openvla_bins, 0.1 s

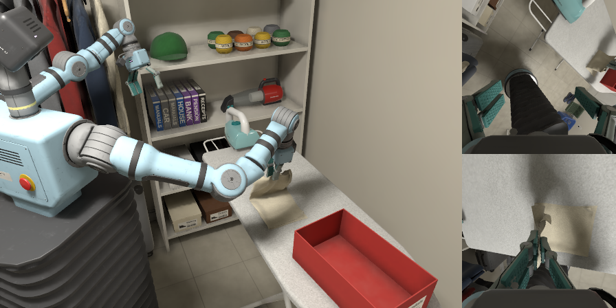R 139 64 1109, -3 68 73, 34 70 -63, 3. L -306 -233 1295, 31 90 29, 79 -7 -61, 120. Camera 1624, -3 -86 -52

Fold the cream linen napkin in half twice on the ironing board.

133 141 124 128 128 128 13 128 128 128 128 128 128 255
